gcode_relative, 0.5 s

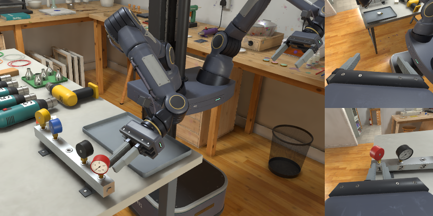R 497 -657 78, 13 -92 -38, -99 -13 -1, 17. L 463 64 215, -14 -74 -66, -96 27 -11, 110. Camera 1061 -972 545, -70 56 -44, 61 79 5

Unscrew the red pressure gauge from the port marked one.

T1 G91 G1 X18.8 Y-5.0 Z-1.1 A0.2 B0.2 C-29.3 S16.6
T2 G91 G1 X0.0 Y0.6 Z0.0
